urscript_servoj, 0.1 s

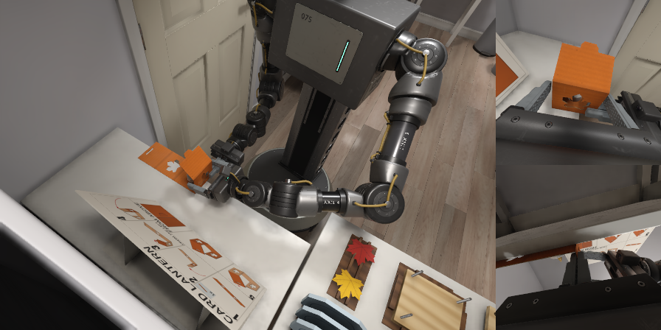R joints -11 -7 -24 106 14 -6 -13, 527 -69 821, 99 15 1, -15 99 0, 1. L joints 54 22 -70 86 -32 8 -129, 564 -64 860, 13 -93 -34, -99 -14 0, 98. Torso joints 692. Base. Camera 875 316 1592, -48 -33 -81, -65 76 7
servoj([-0.1850, -0.1282, -0.4231, 1.8502, 0.2485, -0.1015, -0.2283]) # right
rq_move(253) # right
servoj([0.9431, 0.3905, -1.2156, 1.4926, -0.5587, 0.1340, -2.2585]) # left
rq_move(28) # left
set_torso([0.692])
set_base([0.000, 0.000, 0.0000])

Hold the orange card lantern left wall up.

servoj([-0.1847, -0.1287, -0.4229, 1.8498, 0.2501, -0.1062, -0.2315]) # right
rq_move(255) # right
servoj([0.9435, 0.3901, -1.2157, 1.4914, -0.5590, 0.1346, -2.2584]) # left
rq_move(54) # left
